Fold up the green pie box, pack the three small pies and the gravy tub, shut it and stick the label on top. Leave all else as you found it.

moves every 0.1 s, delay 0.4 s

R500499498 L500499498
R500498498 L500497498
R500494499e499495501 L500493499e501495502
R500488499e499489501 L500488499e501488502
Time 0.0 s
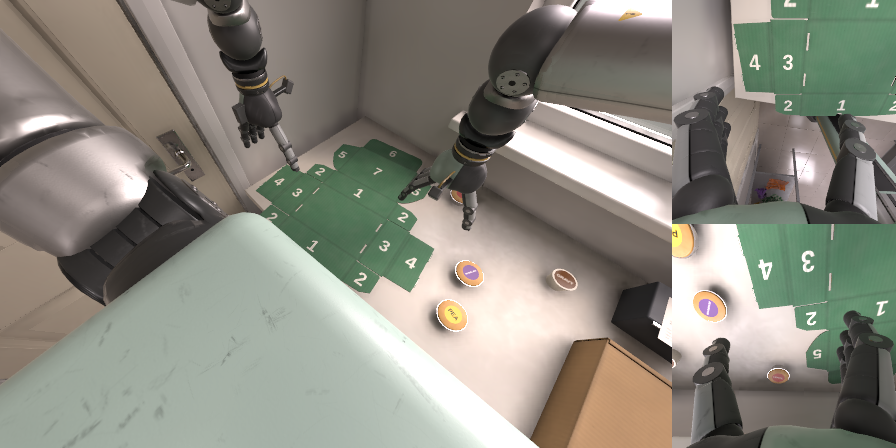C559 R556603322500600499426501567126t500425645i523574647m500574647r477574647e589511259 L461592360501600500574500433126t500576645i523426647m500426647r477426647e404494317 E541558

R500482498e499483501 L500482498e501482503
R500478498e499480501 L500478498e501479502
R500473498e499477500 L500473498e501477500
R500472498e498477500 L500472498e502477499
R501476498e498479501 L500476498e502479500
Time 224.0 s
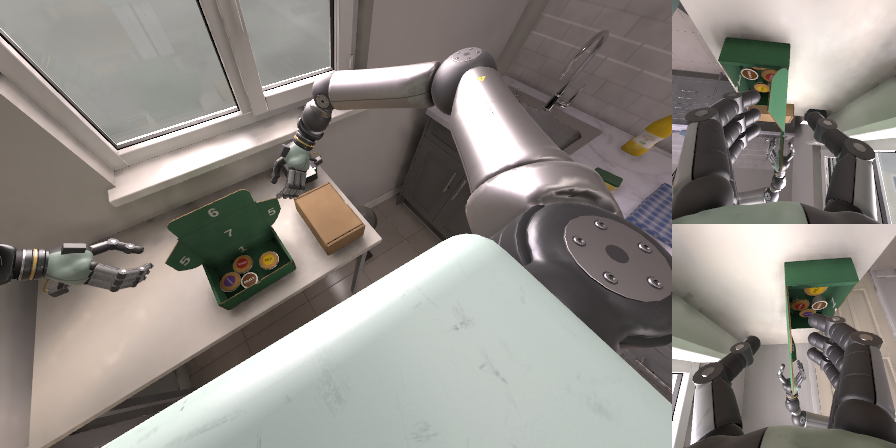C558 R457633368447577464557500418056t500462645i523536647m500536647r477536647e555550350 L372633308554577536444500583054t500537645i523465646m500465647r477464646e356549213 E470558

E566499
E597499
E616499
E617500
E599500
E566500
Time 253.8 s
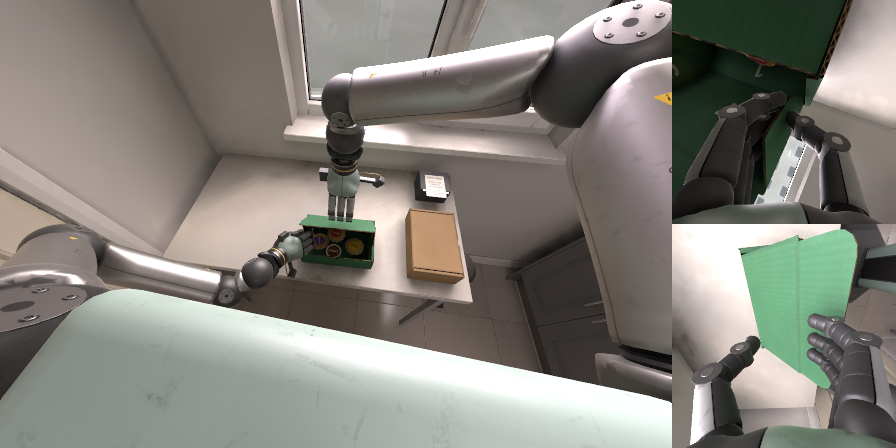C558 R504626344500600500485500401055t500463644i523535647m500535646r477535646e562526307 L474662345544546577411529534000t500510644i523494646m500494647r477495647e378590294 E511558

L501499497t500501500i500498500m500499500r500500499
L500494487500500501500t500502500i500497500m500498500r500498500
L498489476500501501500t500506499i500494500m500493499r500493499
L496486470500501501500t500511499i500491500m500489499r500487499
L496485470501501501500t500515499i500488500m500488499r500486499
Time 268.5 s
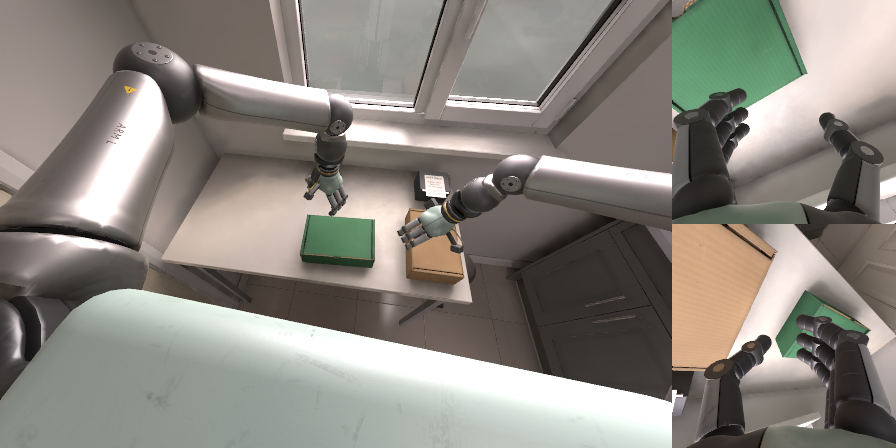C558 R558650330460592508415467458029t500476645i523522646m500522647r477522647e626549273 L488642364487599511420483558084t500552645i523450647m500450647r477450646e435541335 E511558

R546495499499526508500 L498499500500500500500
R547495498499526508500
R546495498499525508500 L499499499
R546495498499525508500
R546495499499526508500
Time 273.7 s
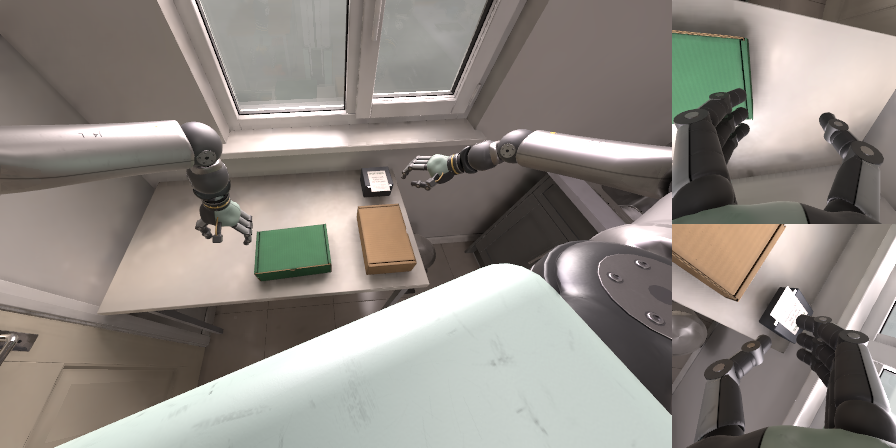C557 R567642389447574541441433545029t500476645i523522646m500522647r477522647e627554295 L420640335479598498403479488084t500552645i523450647m500450647r477450646e392535288 E479556

R486535509508499512500
R482547511511499514500
R481548513512499515500
R480545511511499514500
R480535510509500512500
R480522509506500507500
R481511508503500503500
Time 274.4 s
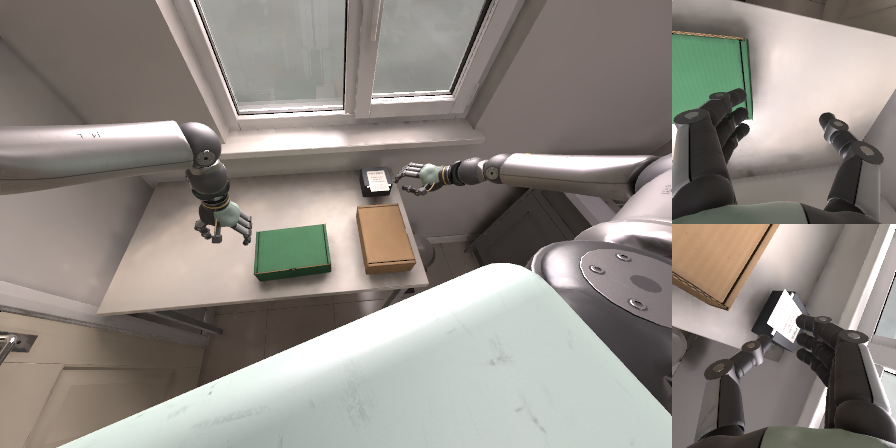C557 R561654394437562547450422538029t500476645i523522646m500522647r477522647e623559302 L419640335479598498403479488084t500552645i523450647m500450647r477450646e392535288 E479556

R482503510
R483502510
R489500506
hold
R500498499
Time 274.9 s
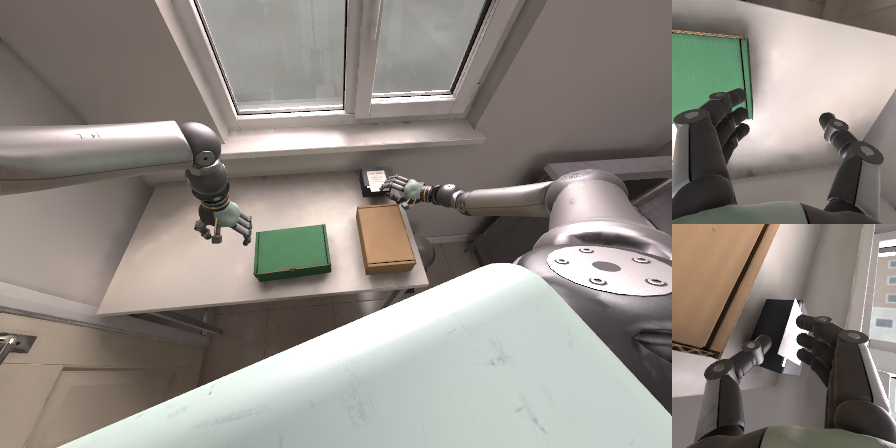C557 R551670400427544553464410526029t500476645i523522646m500522647r477522647e610579311 L419640335479598498403479488084t500552645i523450647m500450647r477450646e392535287 E479556

hold
Rt500502500i500499500m500498500r500498500
Rt500506500i500495500m500494500r500494500
hold
Rt500506500i500495500m500494500r500494500
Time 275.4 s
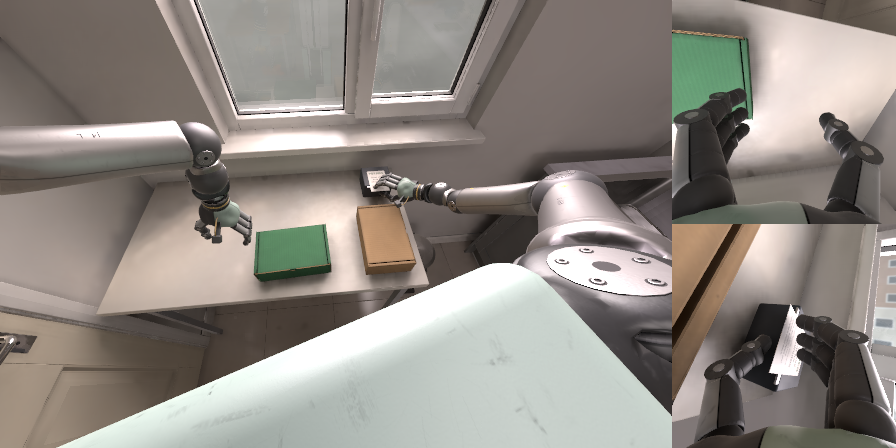C557 R547671404428544553464410526029t500476645i523522646m500522647r477522647e607581313 L420640335479598497403479488084t500552645i523450647m500450647r477450646e393535287 E479556

Rt500506500i500495500m500494500r500494500
Rt500506500i500495500m500494500r500494500
Rt500506500i500495500m500494500r500494500
Rt500506500i500495500m500494500r500494500
Rt500506500i500495500m500494500r500499500
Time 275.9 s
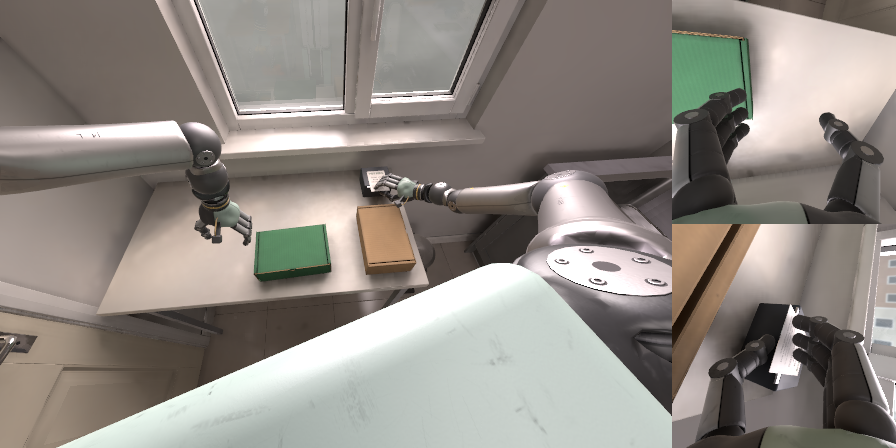C557 R547671404428544553464410526018t500481645i523518646m500517647r477517647e607581314 L420640335479598498403479488084t500552645i523450647m500450647r477450646e393535287 E479556

Rt500506500i500495500m500499499r500500499
Rt500505500i500495500r500500499
Rt500501499i500499500m500497499r500498499
Rt500504498i500498499m500494499r500496499
Rt500507496i500496497m500493498r500494498
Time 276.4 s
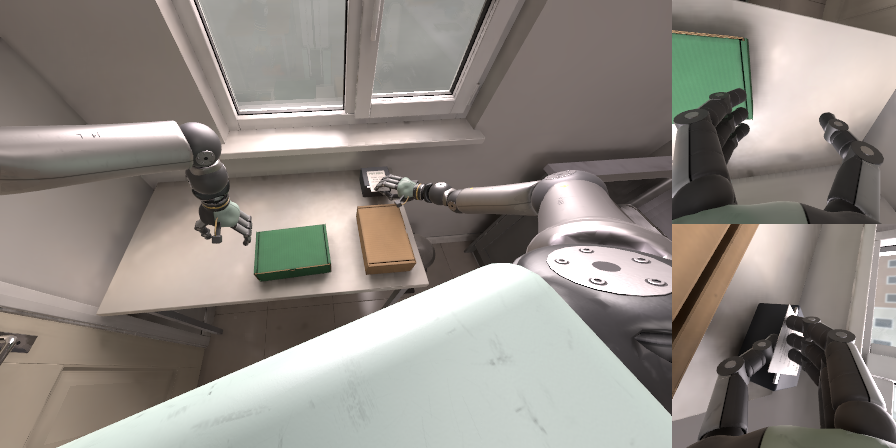C557 R547671404428544553464410526003t500489645i523511647m500510648r477511648e607581314 L420640335479598498403479488084t500552645i523450647m500450647r477450646e393535288 E479556

R499500499500500500500t500509495i500495497m500493497r500494498
Rt500509496i500495498
Rt500508496
R500499498
R501493497
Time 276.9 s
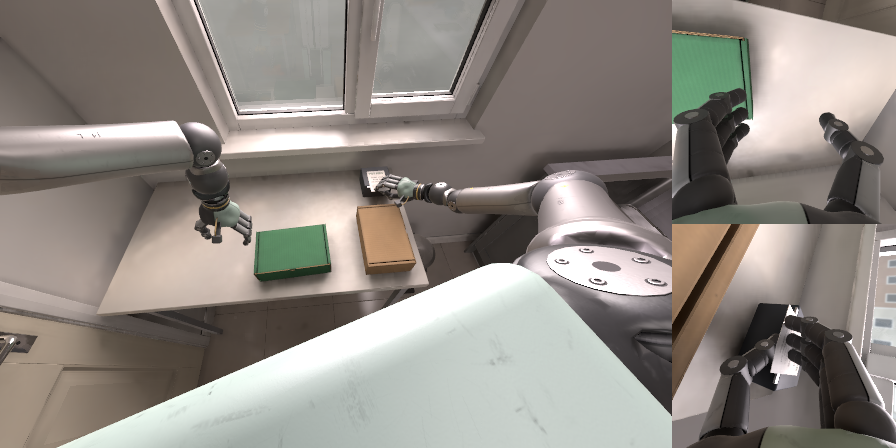C557 R547671404427544553464410526000t500491645i523510647m500510647r477510647e607581314 L420640335479598498403479488084t500552645i523450647m500450647r477450646e393535288 E479556

R503486496e506488501
R506481494m500494498r500497499
R508478493
R511473490
R514470487t500505498i500498499
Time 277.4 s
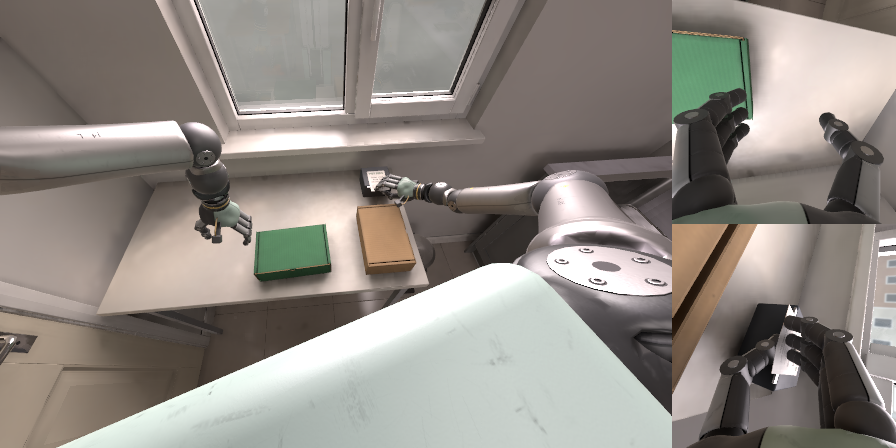C557 R547670404427544553465410526000t500492645i523509646m500509647r477508646e607580313 L420640335479598497403479488084t500552645i523450647m500450647r477450646e393535287 E479556

R515467485500498500500
R510468483500496501500
R495472478500489502500
R478479472499482503500
R465487471499478504500
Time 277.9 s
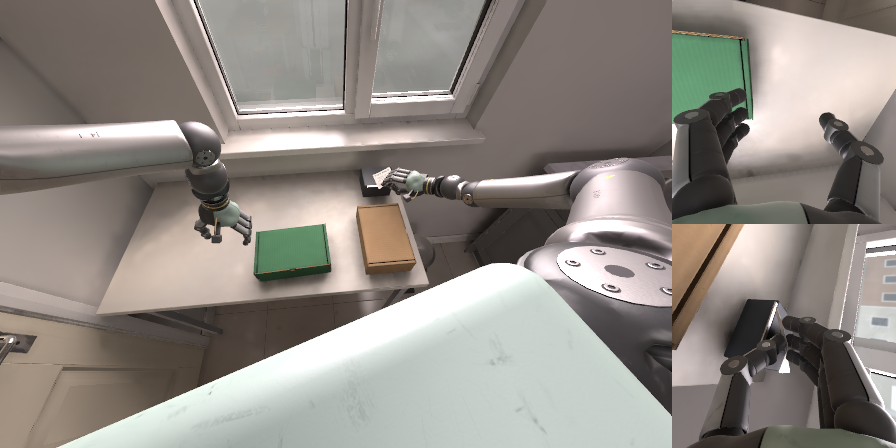C557 R552658400428544553465410526000t500494644i523507646m500508646r477508646e616569308 L419639335479598498403479488084t500552645i523450647m500450647r477450646e392535287 E479556

R458495472499476504500
R455498473499475504500e479505525
R454498473499475504500
R454497473500476504500
R454498471499475504500
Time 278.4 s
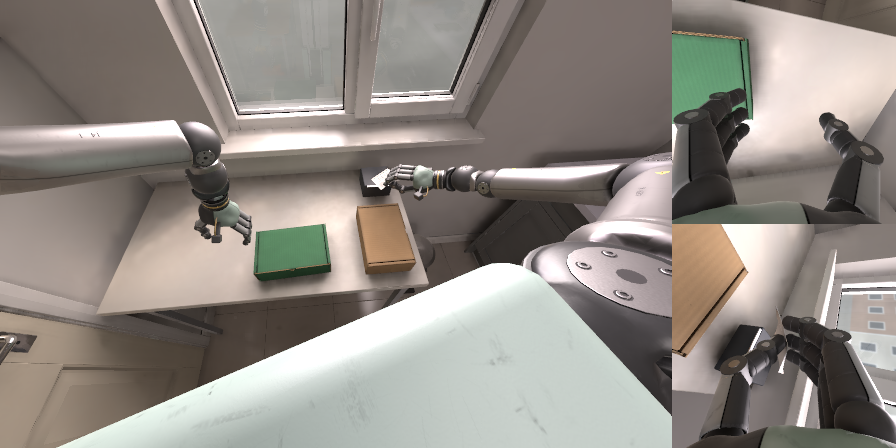C557 R546645388416541534463409518000t500494644i523507646m500508646r477508646e621562304 L419639335479598498403479488084t500552645i523450647m500450647r477450646e392535288 E479556

R454498472499475504500
R453497472499475504500
R453498471499476504500
R453497472500476504500
R453498472500476503500
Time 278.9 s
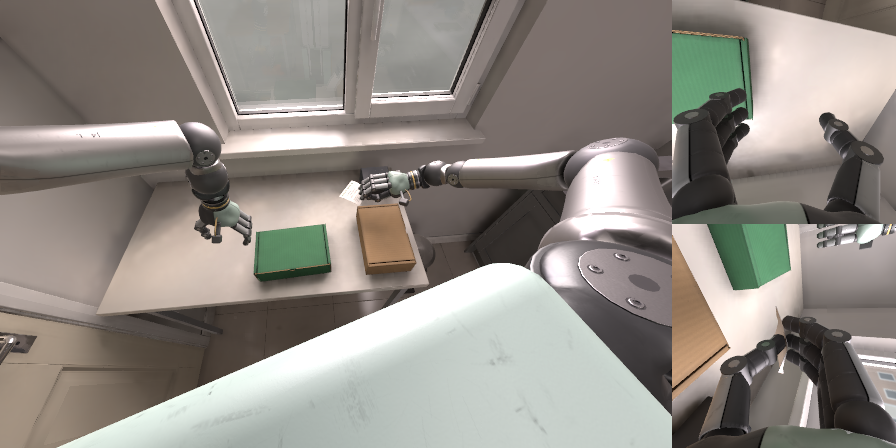C557 R522645373406534492466406503000t500494644i523507646m500508646r477508646e609565317 L420640335479598497403479488084t500552645i523450647m500450647r477450646e393535287 E479556

R452498471499475503500
R453498471499476504500
R453498471499476504500
R455498472500477504500
R459497474500479503500
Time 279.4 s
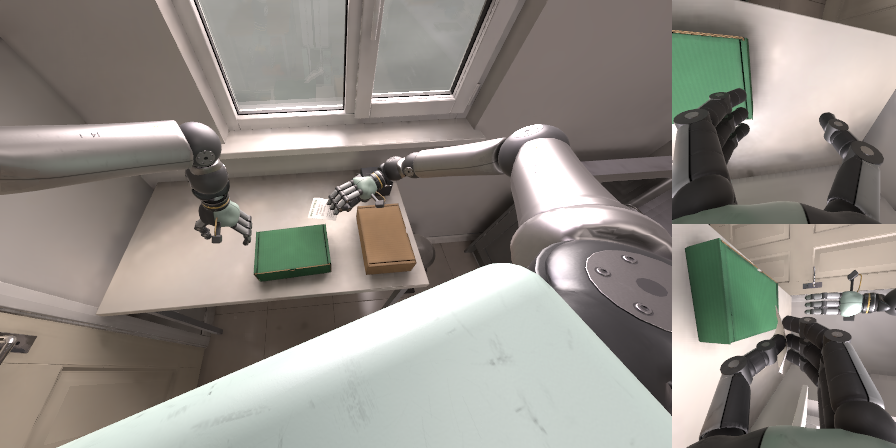C557 R497644358417527451475404490000t500494644i523507646m500508646r477508646e587569332 L420640335479598498403479488084t500552645i523450647m500450647r477450646e393535287 E479556

R476498484500488502500
hold
R502499498500500500500
Ri500499500m500494498r500497499
hold
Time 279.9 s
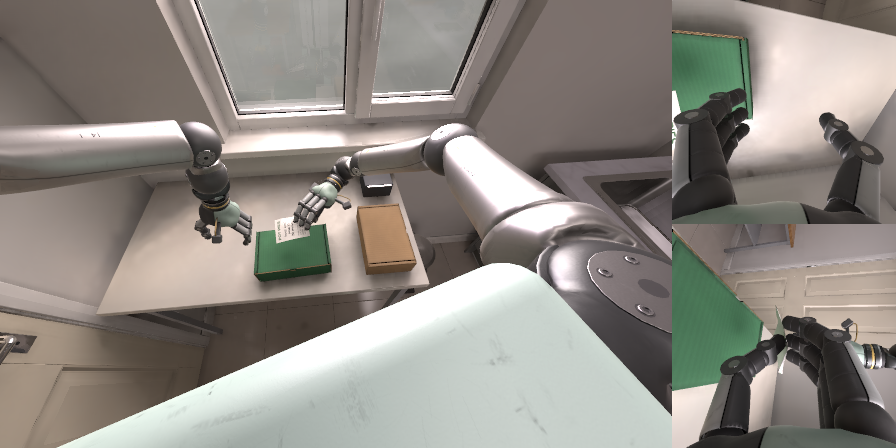C557 R473643344444521420488402483000t500494644i523507646m500508646r477508646e554573339 L420640335479598498403479488084t500552645i523450647m500450647r477450646e393535287 E479556

hold
R499500499
R500500499i500497499
hold
hold
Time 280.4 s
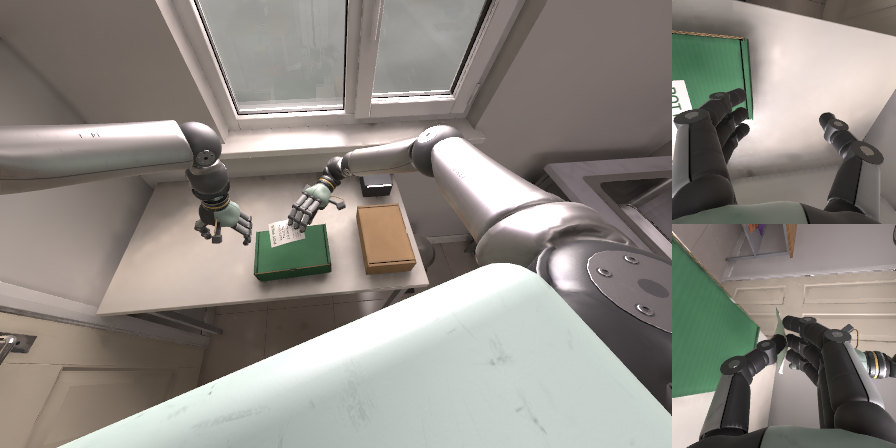C557 R471643343447521418489402483000t500494644i523508646m500507647r477507646e550574339 L420639335479598498403479488084t500552645i523450647m500450647r477450646e393535287 E479556

R500510496 L515502499e514495508
R498521494500501500500 L528506500500501500500e525497515
R499524494501501499500 L534514501e527506517
R500520497503501498500 L534522502
R499518497506500497500 L530527502
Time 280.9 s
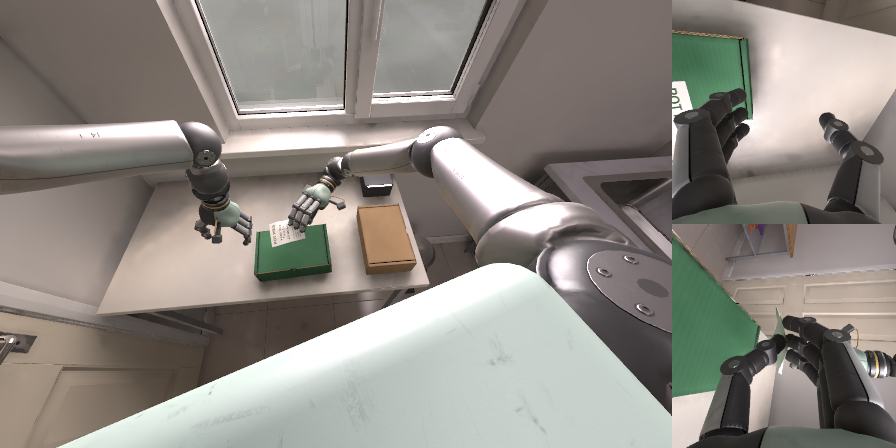C557 R471643343447521418489402483000t500493644i523507646m500507647r477507646e551574339 L420640335479598498403479488084t500552645i523450647m500450647r477450646e393535287 E479556

R500517498507500496500 L523525501
R501516498508500495500 L512515500
R502514498509500495500 L503504499
R501508498506500496500 L500500498
hold
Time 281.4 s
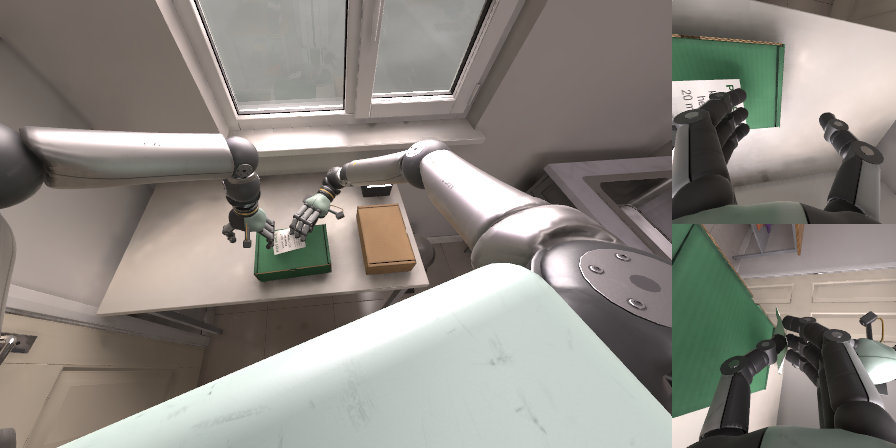C557 R471655341447525419486403479000t500493644i523507646m500507647r477507646e546580336 L436649336479598497403479489084t500552645i523450647m500450647r477450646e406539295 E479556

hold
hold
hold
Rt500505498i500498499m500493497
R500498498 L499499498
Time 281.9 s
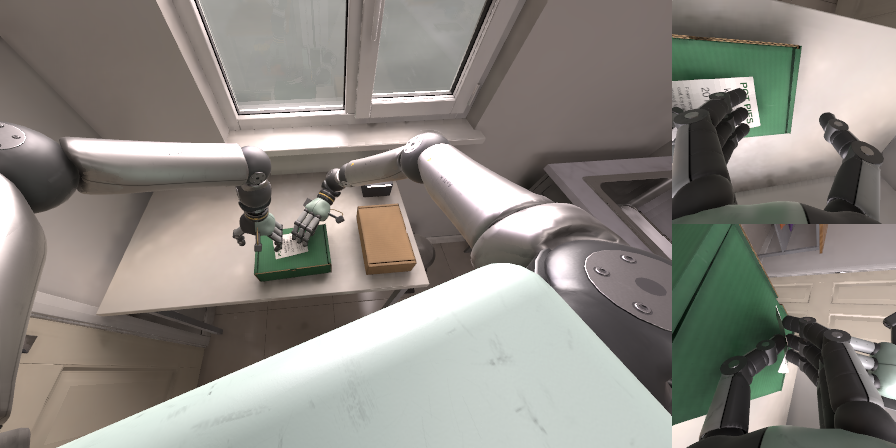C557 R471662341449537422479407469000t500493644i523507646m500507647r477507646e545577338 L439653336479598498403479489084t500552645i523450647m500450647r477450646e409543296 E479556

hold
hold
hold
L500505499
L501512500
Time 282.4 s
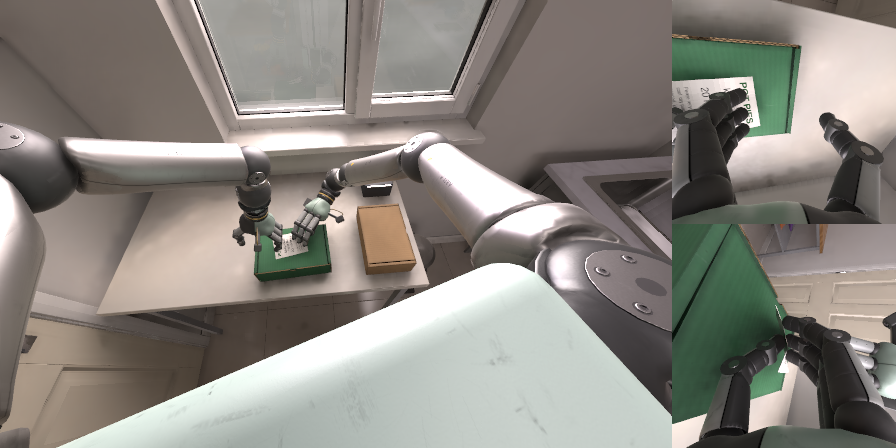C557 R471661341449537422479407469000t500493644i523507646m500507647r477507646e545577338 L439653336479598498403479489084t500552645i523450647m500450647r477450646e409543296 E479556

L501515500
L501515500
L501515500
L502514500
L501509499
hold
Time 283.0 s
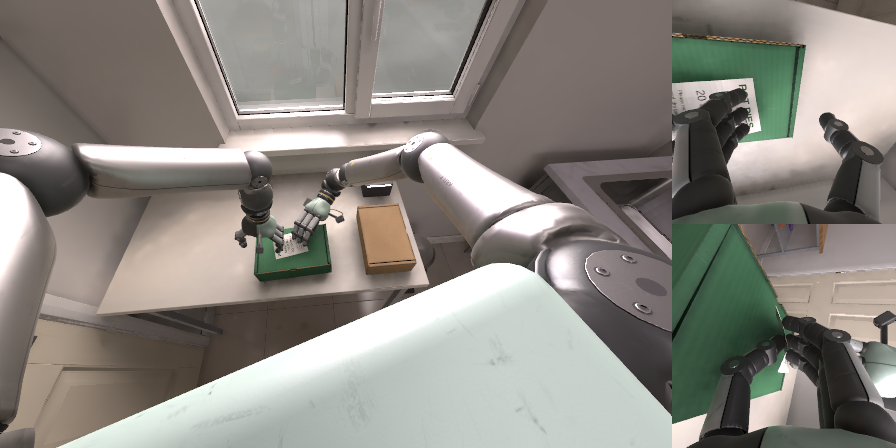C557 R471661341449537422479407469000t500493644i523507646m500507647r477507646e545577338 L439657336479598497403479489084t500552645i523450647m500450647r477450646e410546297 E479556

hold
Lr500500501
hold
L500501498
L500503498
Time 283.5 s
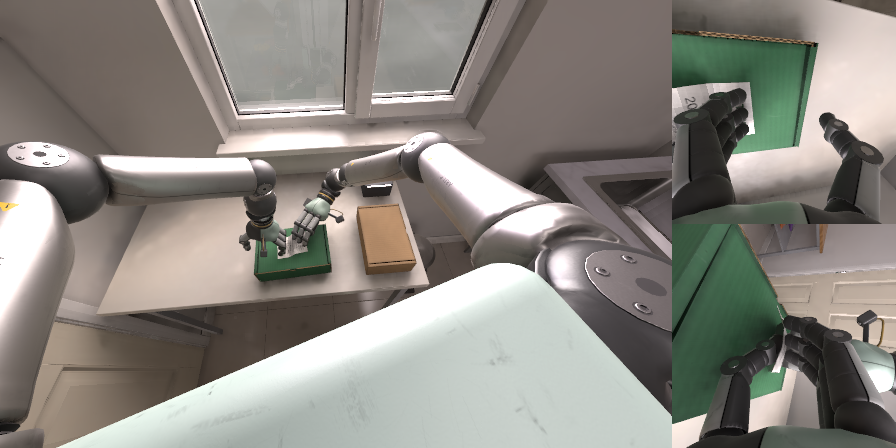C557 R471661341449537422479407469000t500493645i523508646m500507646r477506646e545577338 L440663337479598498403479489084t500552645i523450647m500450647r477449646e411550297 E479556

Lr500501500
L499502499r500501500
L500503499r500501500
hold
hold
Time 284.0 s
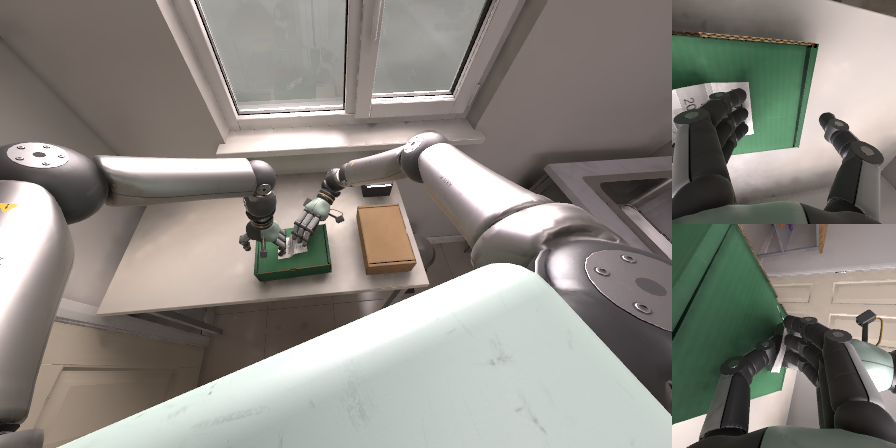C557 R471661341449537422479407469000t500492645i523509647m500507646r477505645e545577338 L440663337480598498403479489084t500552645i523450647m500450647r477449647e411550297 E479556

L499502498
Lr500500501
hold
Rt500505498i500497499m500496498 Lm500499500r500499501
Rt500502500i500499500m500499500 L499503498
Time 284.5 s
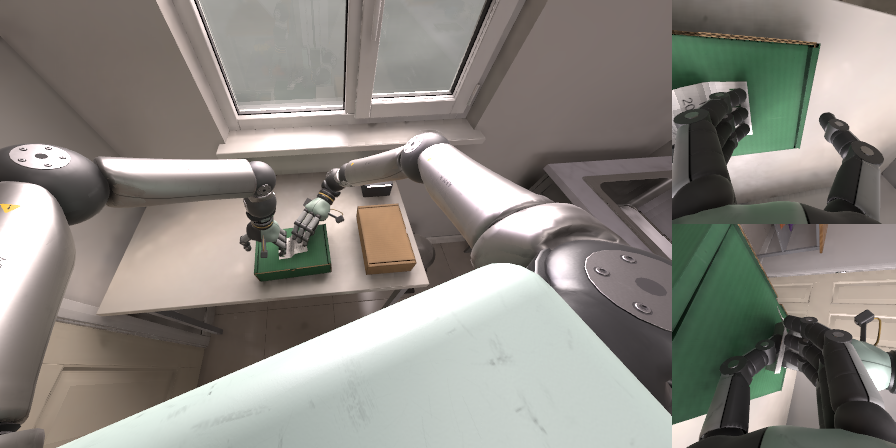C557 R471661341449537422479407469000t500492645i523509647m500507646r477505645e545577338 L440664337480598498403480489084t500552645i523450647m500450647r477450646e411551298 E479556

Rt500499500i500501500m500501500 L499504499
Rr500501500
Rt500499499i500501499m500501500r500502500
Rm500502500 Lr500498501
Rt500497500i500503500m500504500r500504500 L499504498
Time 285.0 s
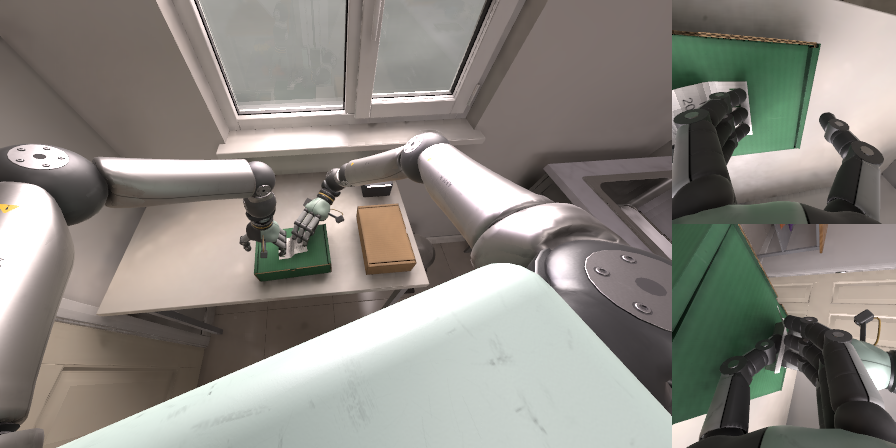C557 R471661341449537422479407469000t500491645i523510647m500507647r477505645e545577338 L440664337480598498403480489085t500552645i523450647m500450647r477450646e411551297 E479556

Rt500492500i500506500m500507500r500508501
Rt500488500i500508500m500509500r500510501
Rt500488499i500506500r500508501 Lr500497501
Rt500491499i500503500
Rt500493499r500503500
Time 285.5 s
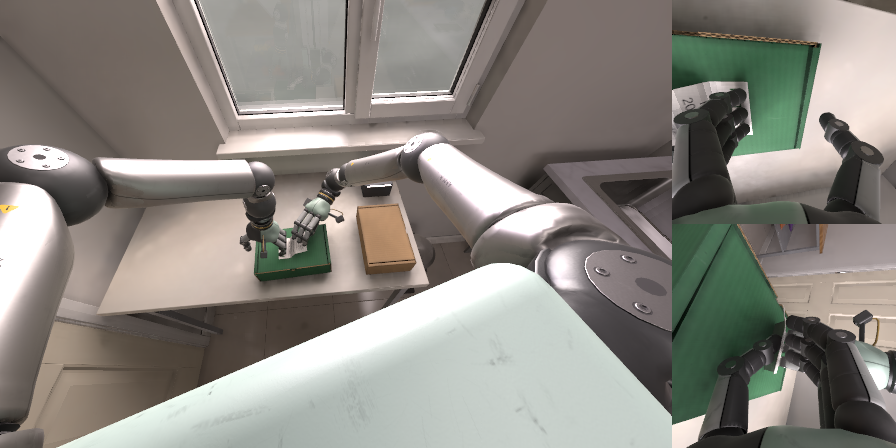C557 R471661341449537422479407469003t500489645i523512646m500510646r477508645e545577338 L440664337481598499403481489085t500552645i523450647m500450647r477451647e411551298 E479556

Rt500494500
Rr500501500
Rt500496501 Lr500497500
hold
R503501501t500497501 Lr500496500
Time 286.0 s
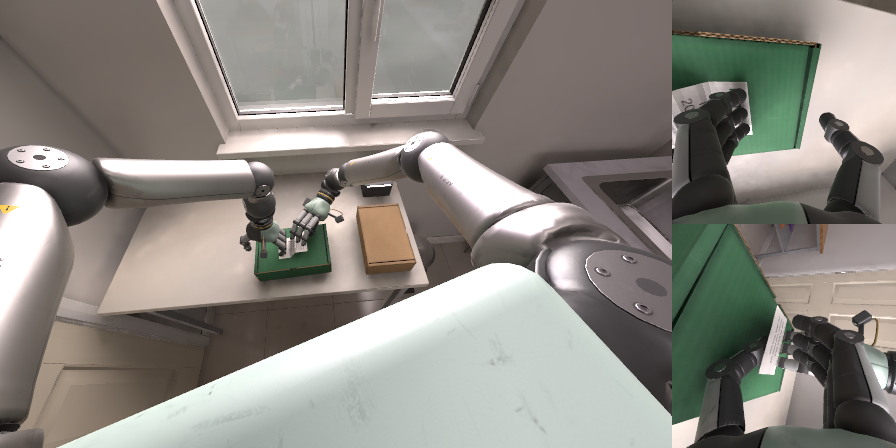C557 R471661341449537422479407469021t500479644i523518646m500518646r477517646e545576339 L440664338481598499403481488085t500552645i523450647m500449647r477450647e410551298 E479556

R510501501 Lm500501500
R517501502t500498501
R521501502500501500500t500499501
R523500502500503499500t500501500 Lm500501500
R522499501501508498500t500501500
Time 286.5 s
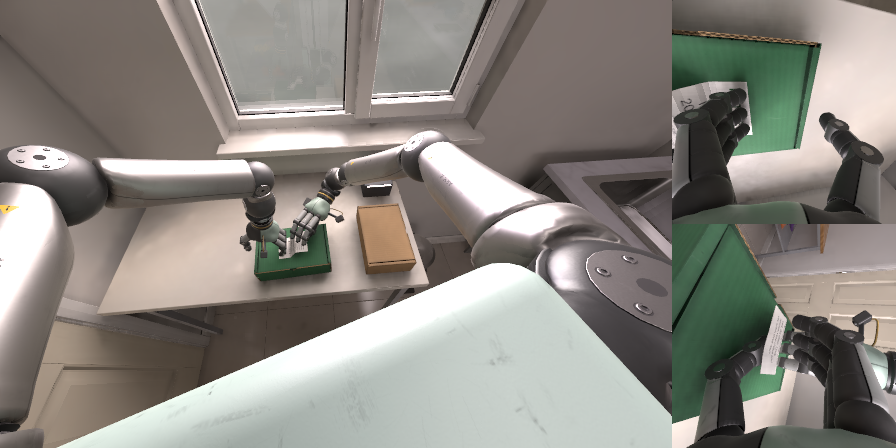C557 R472661342449538423479407468023t500478645i523518646m500518646r477518646e545576339 L440664338481598499403481488085t500552645i523450647m500449647r477450647e411551298 E479556

R520497500503513497500t500501500
R517497499504516495500t500501500
R514496498505517495500t500502500
R512495498505518495500e545489493 L499504498r500495501
R510496497504517495500e545497488
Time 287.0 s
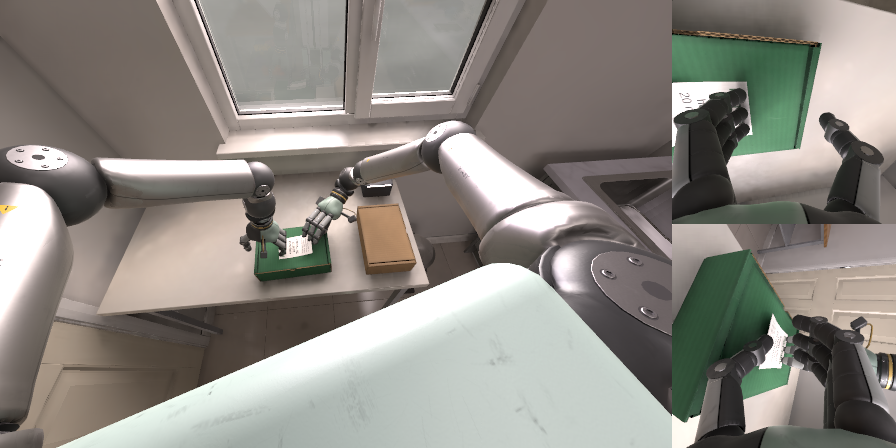C557 R482661342444540428475409468022t500478645i523518646m500518646r477518646e555572339 L440664337481598499403481489085t500552645i523450647m500450647r477450646e410551297 E479556

R510499497504517495500e541501486
R507502498505515495500e532501487
R501507498503510497500
R494511498501504499500
R494508499 Lr500494500
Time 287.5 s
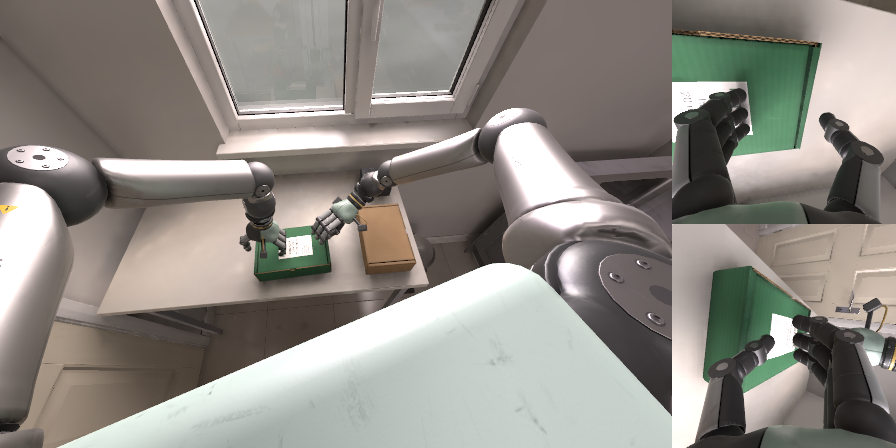C557 R488660342429551452457414472020t500480645i523518646m500518646r477518646e579564336 L440664337481598499403481488085t500552645i523450647m500450646r477450646e410551298 E479556

R497502499
hold
hold
hold
hold
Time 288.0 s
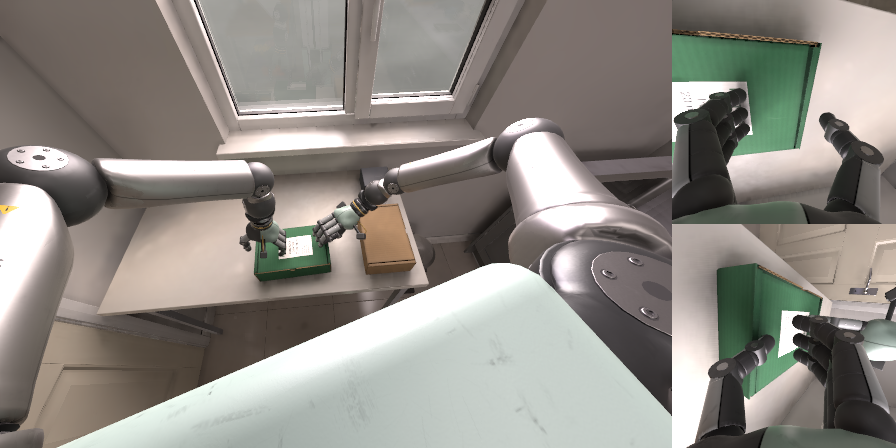C557 R488663342426556463450417475020t500480645i523518646m500518646r477518646e587567333 L440664337481598499403481488085t500552645i523450647m500450646r477450646e410551298 E479556

R499500500
R498500500 Lr500494501
hold
hold
hold
R500501500
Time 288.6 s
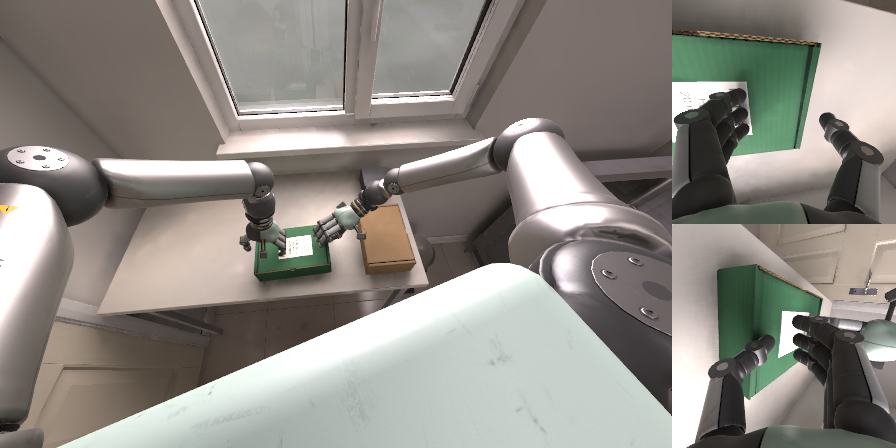C557 R488664342426556463450417475020t500480645i523518646m500518646r477518646e587567333 L440664337481598499403481488085t500552645i523450647m500450646r477450646e410551298 E479556

R500503500
R499504499 Lr500493500
R499504499
R499504499
Rt500495501
hold
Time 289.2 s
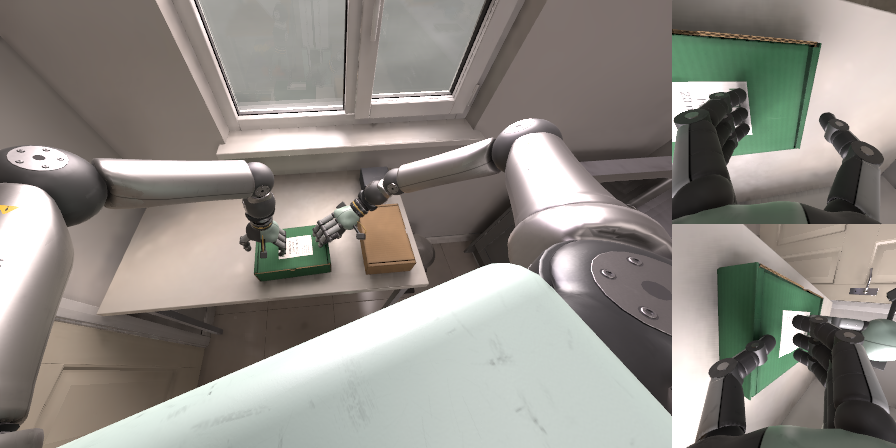C557 R488664342426556463450417475019t500482645i523518646m500518646r477518646e586567333 L440664337481598499403481488085t500552645i523450647m500450646r477450647e410551298 E479556

Rt500492502
hold
Rt500491502
Rt500490503
R500502499500503500500t500489503 L503504499499500501500
R500503499499508501500t500489503 L509504500499500500500
R501503498499512502500t500488503 L515504500499500499500r500492500
R501503498499513503500 L518503500498500499500r500490500
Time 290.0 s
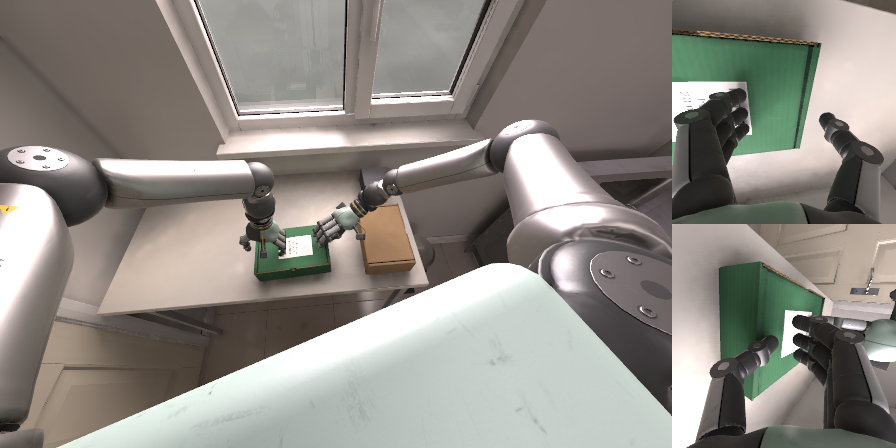C557 R488665342426556463450417475016t500484643i523518646m500518646r477518646e586568333 L439664338481598499403481488085t500552645i523450647m500450646r477450647e410551298 E479556

R501503498499513503500t500487503 L517503501499501499500
R502503498499513503500 L517503501499501498500r500489500
R501503498499513502500t500487504 L517503500499500498500
R501503497498513502500t500487504 L518503500499500498500r500486499
R502503497498511502500t500487504 L517503500499501498500r500487499
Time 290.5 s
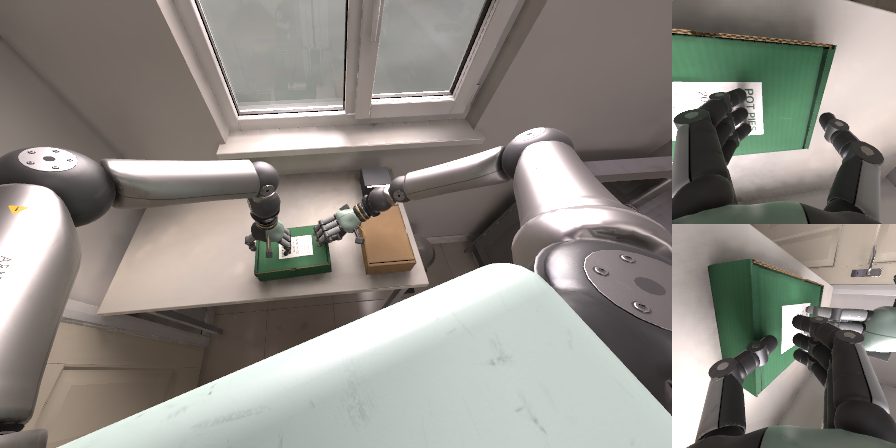C557 R488665343420554474449416483017t500483644i523518646m500518646r477518646e592570329 L445665338483599499402483488085t500552645i523450647m500450646r477452647e413552299 E479556

L517503501499501498500r500489499
R501504497t500488503 L517503501500500498500r500491499
L516503500500500498500
R501503497 L518502501499501498500
R501503497t500488502 L517502501499501498500r500494499
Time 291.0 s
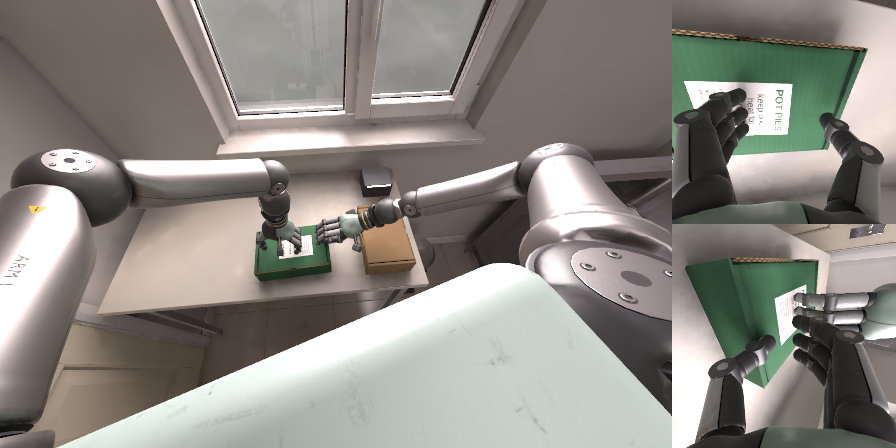C557 R488664343413549492451413495020t500481645i523518646m500518646r477518646e600573323 L453665339487599499402487488085t500552645i523450647m500450646r477448647e416554300 E479556

L514502500r500497500
L506502499500500499500r500499500
Lr500503500
Lr500503500
Rt500490502 Lr500505501
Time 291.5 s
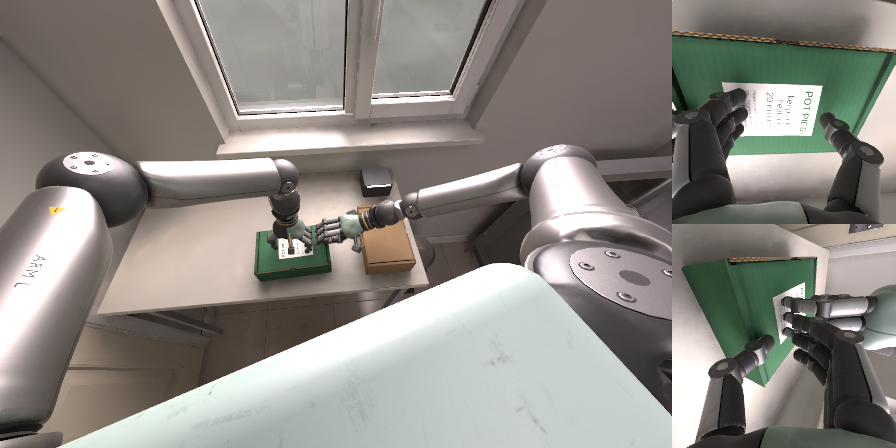C557 R488664343413549493451413496021t500480646i523518646m500518646r477518646e600573322 L462666340492600499401492489084t500552645i523450647m500450646r477443646e420556300 E479556

L499501498500500501500m500499500r500506501
L497501498501500502500r500507501
L492502497501500503500r500507501
Rt500491501 L487502496r500508501
L481503495r500510501
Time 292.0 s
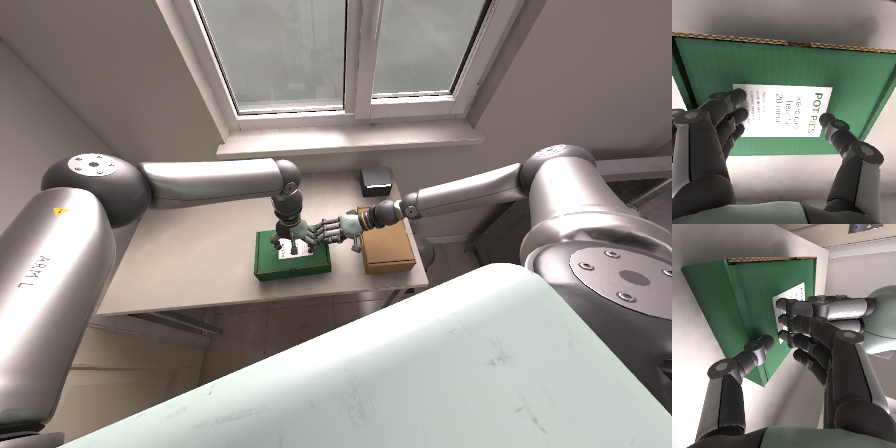C557 R488663343413549493451413496021t500479645i523518646m500518646r477518646e600573323 L464666340493600499401493489084t500552645i523450647m500450646r477444646e420556300 E479556

L478503495r500513501
Rt500491502 L477503495r500512501
L478503495m500501501r500511501
L479503495m500502501r500509501
L479503495
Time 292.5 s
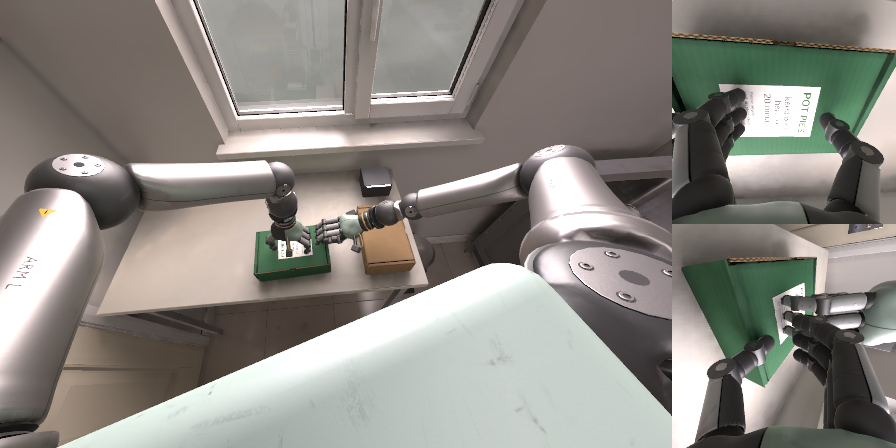C557 R488664343413549493451413496021t500480645i523518646m500518646r477518646e600574323 L459666339492600501401492489086t500552645i523449647m500448646r477445646e416556299 E479556

Rt500492502 L478503494
L477503494m500505501r500504501
L478503495m500505500r500503501
L478503495m500505500
L481504495m500504500r500504501
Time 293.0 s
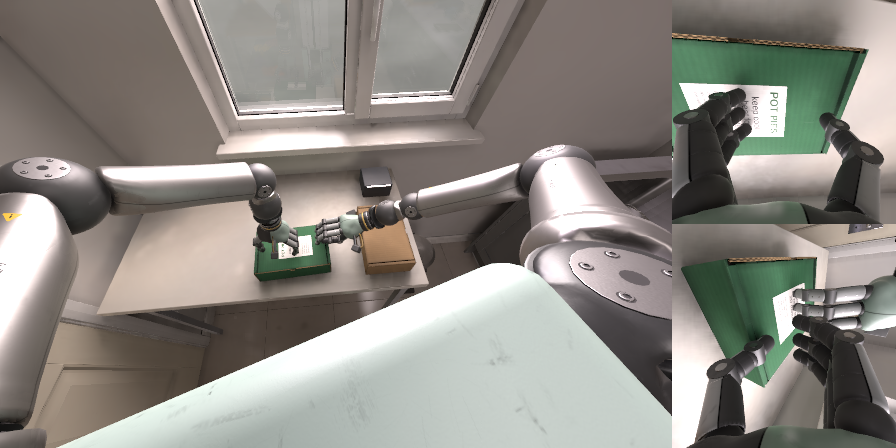C557 R488664343413549493451413496021t500479645i523518646m500518646r477518646e600573323 L449666338492600501401492489088t500552645i523449647m500447647r477453647e408555297 E479556

Lm500501500
Rt500493502 Lm500499500
Lm500498500r500509501
Lr500510501
R504494498 L494494497
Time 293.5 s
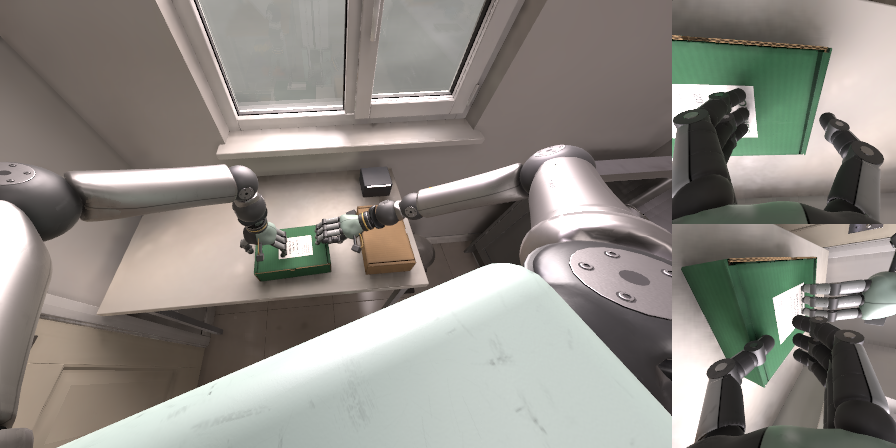C557 R488664343413549493451413496021t500480645i523518646m500518646r477518646e600574323 L440666336492600501401493489083t500552645i523449647m500452647r477447647e401554294 E479556

R509477498 L491477497r500511501
R515461500t500496502 L486462497499499503500r500502500
R523455501t500504499 L475458495499500504500r500496499
R529455502t500506498 L467459494499500505500r500494499e485471489
R531457503 L463462494499500505500e486472488
R530460503 L462464494498499505500r500497500e490468488
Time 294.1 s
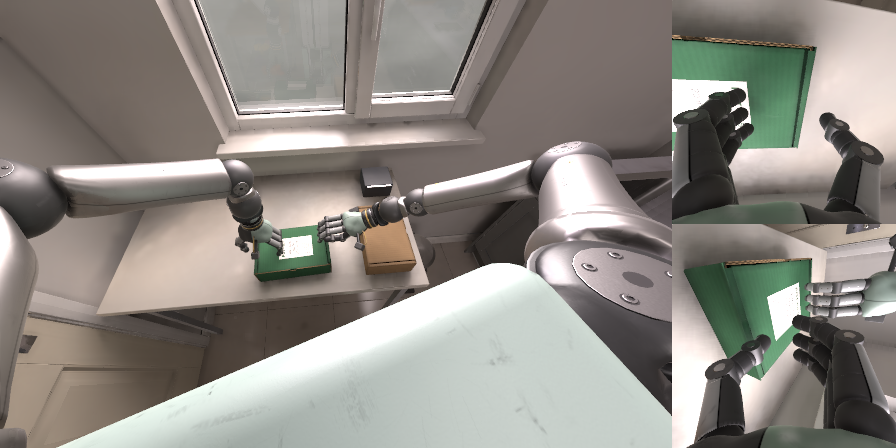C557 R491657342413549493451413496026t500474646i523518646m500518646r477518646e604571320 L438660335491600500401491489084t500552645i523449647m500450647r477456647e400551292 E479556

R529462504500500500500 L461465495498499505500e494465488
R521472502t500501500 L463466495498500505500e494470487
R510486500 L465467494498500504500e493475486
L473475495499500503500e497480490
L486488497e501489497
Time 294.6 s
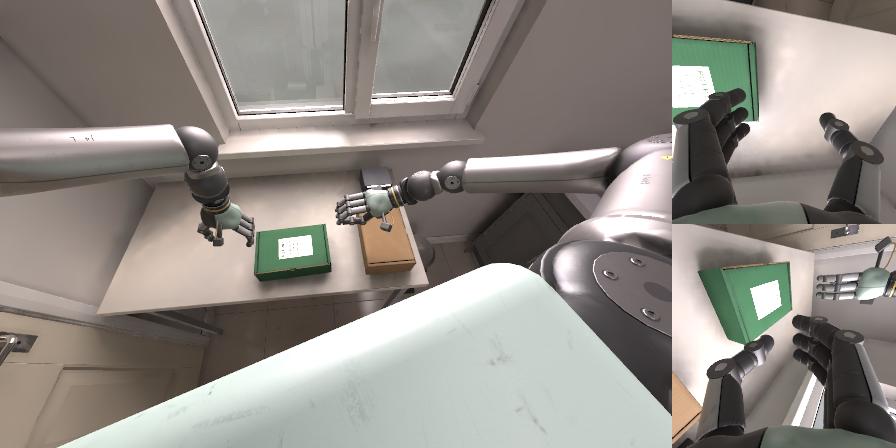C557 R507635344413549493451413496021t500479645i523518646m500518646r477518646e619558308 L420639334483598499402482488085t500552645i523449647m500450647r477450647e391535287 E479556

hold
L501500499
hold
hold
hold
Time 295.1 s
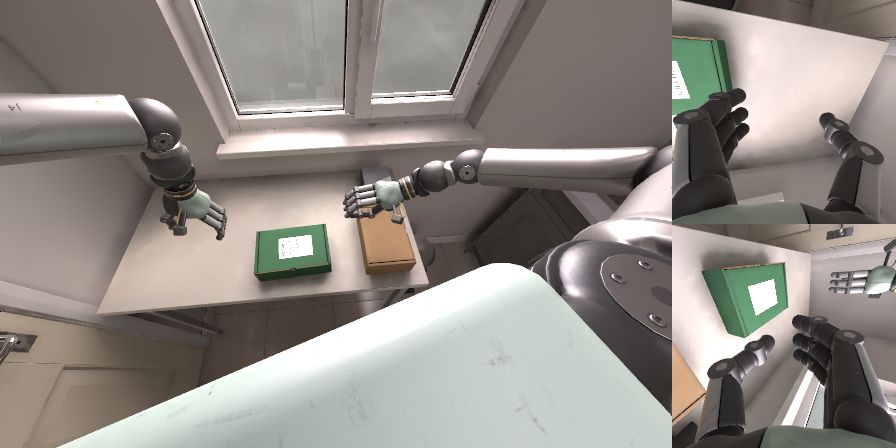C557 R511629345413549493451413496020t500480645i523518646m500518646r477518646e623555302 L407627332478597497403477489084t500552645i523449647m500450647r477450647e388522280 E479556

R499499498 L499500498
R499499498
hold
hold
hold
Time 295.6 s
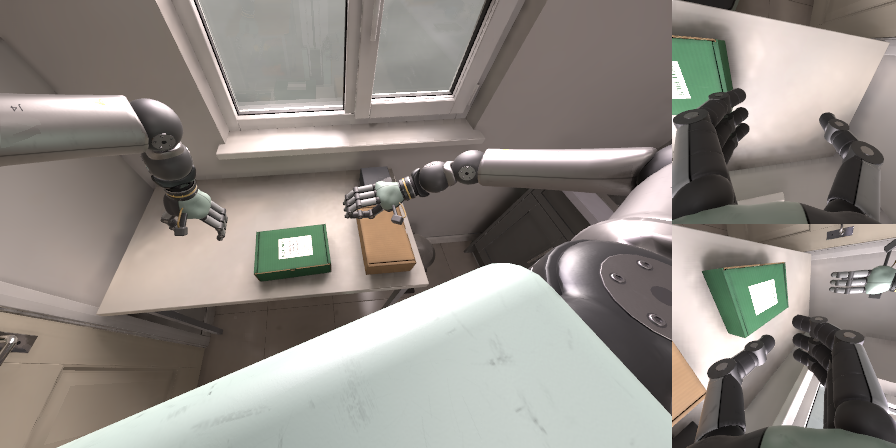C557 R511630345413549493451413496020t500480645i523518646m500518646r477518646e623555302 L407627332477597497403477489084t500552645i523449647m500450647r477450647e388522280 E479556

hold
hold
hold
hold
hold
